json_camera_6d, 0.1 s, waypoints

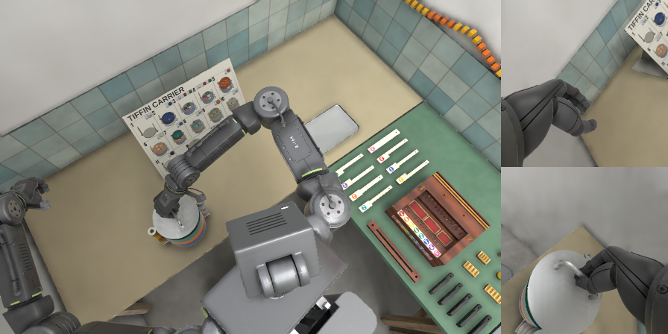R -240 143 1048, 4 38 93, -78 59 -21, 0, tips 14 36 104, 21 43 106, 4 38 104, -10 38 102, -21 44 90. L -568 81 934, 1 37 93, 34 87 -35, 24, tips 13 -21 104, 17 -57 105, 4 -58 105, -10 -58 102, -23 -60 92. Base. Camera 2026, 0 -37 -93
{"right": {"position": [-0.240, 0.143, 1.048], "rotation": [0.628, 0.710, -0.317, -0.777, 0.595, -0.207], "gripper": 0.000, "thumb": [0.014, 0.036, 0.104], "index": [0.021, 0.043, 0.106], "middle": [0.004, 0.038, 0.104], "ring": [-0.010, 0.038, 0.102], "little": [-0.021, 0.044, 0.090]}, "left": {"position": [-0.568, 0.081, 0.934], "rotation": [0.942, -0.315, 0.120, 0.337, 0.873, -0.354], "gripper": 0.024, "thumb": [0.013, -0.021, 0.104], "index": [0.017, -0.057, 0.105], "middle": [0.004, -0.058, 0.105], "ring": [-0.010, -0.058, 0.102], "little": [-0.023, -0.060, 0.092]}, "base": [0.000, 0.000, 0.000]}

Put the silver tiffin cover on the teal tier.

{"right": {"position": [-0.239, 0.146, 1.056], "rotation": [0.629, 0.713, -0.311, -0.777, 0.592, -0.214], "gripper": 0.001, "thumb": [0.015, 0.051, 0.098], "index": [0.019, 0.034, 0.102], "middle": [0.004, 0.036, 0.103], "ring": [-0.011, 0.038, 0.102], "little": [-0.020, 0.042, 0.090]}, "left": {"position": [-0.569, 0.081, 0.934], "rotation": [0.942, -0.312, 0.128, 0.337, 0.874, -0.349], "gripper": 0.024, "thumb": [0.013, -0.021, 0.104], "index": [0.017, -0.058, 0.105], "middle": [0.004, -0.058, 0.105], "ring": [-0.010, -0.058, 0.102], "little": [-0.023, -0.059, 0.092]}, "base": [0.000, 0.000, 0.000]}
